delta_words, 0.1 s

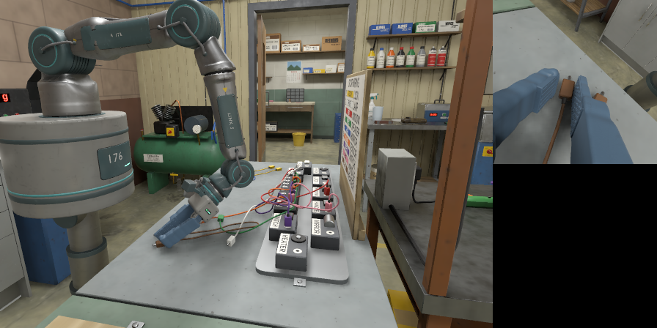R -214 358 665, -75 56 -35, -42 0 91, 22. Base. Camera 1237, 0 25 97, 100 2 0

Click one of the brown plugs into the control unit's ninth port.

R right 2 down 2 away 1 tipaway 1 tipright 1 B500500500
